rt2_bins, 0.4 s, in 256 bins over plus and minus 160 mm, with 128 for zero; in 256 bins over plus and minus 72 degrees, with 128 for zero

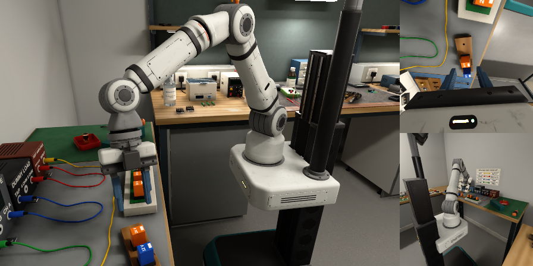R 527 393 116, -8 30 -95, -96 -29 -1, 48. Base. Camera 478 882 481, -17 -90 -39, -98 17 2

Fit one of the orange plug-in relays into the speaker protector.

0 127 131 129 128 129 128 144 128 128 128
